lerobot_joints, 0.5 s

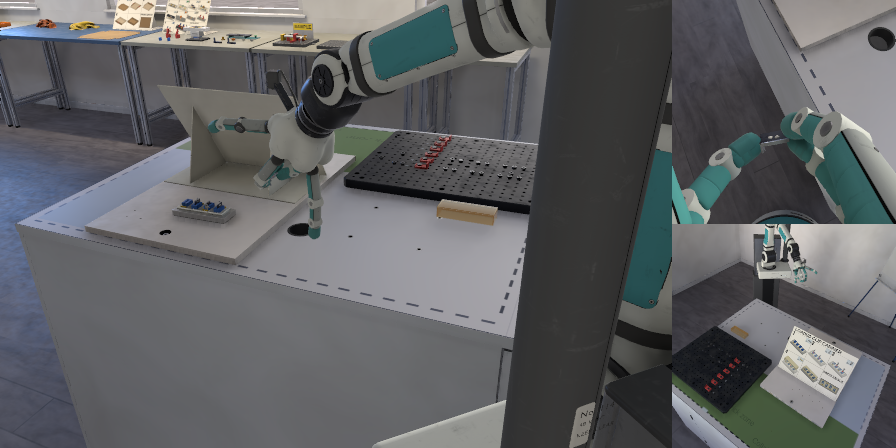R joints -19 -7 120 2 23 143, 586 191 272, 65 24 -72, -36 -74 -57, 148, tips 0 -118 127, 10 -3 147, 6 8 147, -69 95 129, -22 -9 145. Torso joints 713. Base. Camera -269 398 624, 84 -30 -45, -35 -94 -4
{"j1.pos": -19.4, "j2.pos": -7.1, "j3.pos": 119.6, "j4.pos": 1.7, "j5.pos": 23.4, "j6.pos": 143.2, "grip.pos": 93, "thumb_x.pos": 0.0, "thumb_y.pos": -118.4, "thumb_z.pos": 126.7, "index_x.pos": 9.9, "index_y.pos": -3.2, "index_z.pos": 147.3, "middle_x.pos": 6.5, "middle_y.pos": 7.7, "middle_z.pos": 147.0, "ring_x.pos": -68.7, "ring_y.pos": 94.6, "ring_z.pos": 129.5, "little_x.pos": -22.4, "little_y.pos": -9.1, "little_z.pos": 145.3, "t1.pos": 713.2, "forward.pos": 0.0, "left.pos": 0.0, "turn_left.pos": 0.0}

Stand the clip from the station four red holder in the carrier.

{"j1.pos": -19.6, "j2.pos": -7.0, "j3.pos": 119.6, "j4.pos": 1.3, "j5.pos": 23.3, "j6.pos": 143.7, "grip.pos": 92, "thumb_x.pos": 0.0, "thumb_y.pos": -118.5, "thumb_z.pos": 126.6, "index_x.pos": 7.5, "index_y.pos": -1.8, "index_z.pos": 146.1, "middle_x.pos": 5.1, "middle_y.pos": 5.0, "middle_z.pos": 144.7, "ring_x.pos": -68.8, "ring_y.pos": 95.0, "ring_z.pos": 128.8, "little_x.pos": -19.4, "little_y.pos": -8.0, "little_z.pos": 144.0, "t1.pos": 713.2, "forward.pos": 32.5, "left.pos": 42.6, "turn_left.pos": -3.2}
